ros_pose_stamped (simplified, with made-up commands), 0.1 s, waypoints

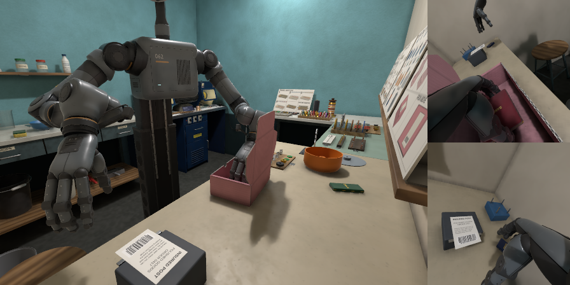R 531 -442 975, 7 9 -99, 80 -60 0, 96, tips 17 -11 123, 29 102 125, 6 105 124, -18 105 121. L 497 30 860, -10 -3 -99, -32 95 1, 80, tips 16 1 123, 28 -95 125, 6 -96 124, -17 -95 122. Base. Camera 943 -497 1204, -71 64 -30, 67 75 -1
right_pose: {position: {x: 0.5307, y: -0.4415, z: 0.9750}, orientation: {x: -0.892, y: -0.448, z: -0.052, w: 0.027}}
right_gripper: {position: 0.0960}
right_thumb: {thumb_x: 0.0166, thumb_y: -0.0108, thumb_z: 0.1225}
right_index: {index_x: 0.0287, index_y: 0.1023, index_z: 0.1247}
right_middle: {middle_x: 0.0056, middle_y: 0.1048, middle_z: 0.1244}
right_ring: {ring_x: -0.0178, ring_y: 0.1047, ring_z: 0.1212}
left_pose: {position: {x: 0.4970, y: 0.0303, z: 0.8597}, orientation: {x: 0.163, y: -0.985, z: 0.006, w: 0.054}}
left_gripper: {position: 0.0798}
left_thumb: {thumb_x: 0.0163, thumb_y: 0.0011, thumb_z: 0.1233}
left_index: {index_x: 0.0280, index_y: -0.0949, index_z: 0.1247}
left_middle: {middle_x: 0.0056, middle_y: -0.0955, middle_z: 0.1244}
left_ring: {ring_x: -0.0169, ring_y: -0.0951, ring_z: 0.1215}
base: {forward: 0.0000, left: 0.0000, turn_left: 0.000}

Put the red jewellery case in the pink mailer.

right_pose: {position: {x: 0.5300, y: -0.4415, z: 0.9744}, orientation: {x: -0.889, y: -0.454, z: -0.051, w: 0.025}}
right_thumb: {thumb_x: 0.0167, thumb_y: -0.0109, thumb_z: 0.1226}
right_index: {index_x: 0.0289, index_y: 0.1040, index_z: 0.1241}
right_middle: {middle_x: 0.0056, middle_y: 0.1050, middle_z: 0.1244}
right_ring: {ring_x: -0.0175, ring_y: 0.1045, ring_z: 0.1211}
left_pose: {position: {x: 0.4972, y: 0.0304, z: 0.8500}, orientation: {x: 0.164, y: -0.985, z: 0.006, w: 0.052}}
left_gripper: {position: 0.0657}
left_thumb: {thumb_x: 0.0177, thumb_y: -0.0198, thumb_z: 0.1240}
left_index: {index_x: 0.0271, index_y: -0.0828, index_z: 0.1252}
left_middle: {middle_x: 0.0056, middle_y: -0.0912, middle_z: 0.1245}
left_ring: {ring_x: -0.0169, ring_y: -0.0908, ring_z: 0.1213}
base: {forward: 0.0004, left: 0.0000, turn_left: 0.000}
